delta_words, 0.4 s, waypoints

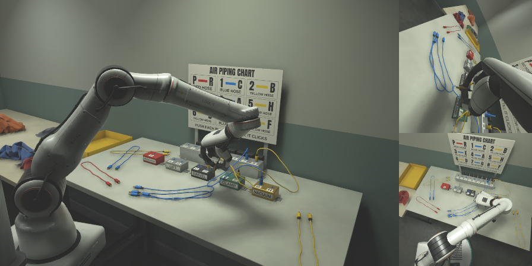R 75 473 1061, 15 94 31, -76 -9 65, 0, tips 26 52 154, 29 79 156, 10 64 89, -14 61 79, -31 60 72. Base. Camera 596, 0 30 95, 100 -1 0

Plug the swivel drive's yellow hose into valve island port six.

R right 56 up 34 away 119 tipaway 20 cw 10 tipright 18 open 1t502514493i500486492m500500500r500501500l501500500 B500500500
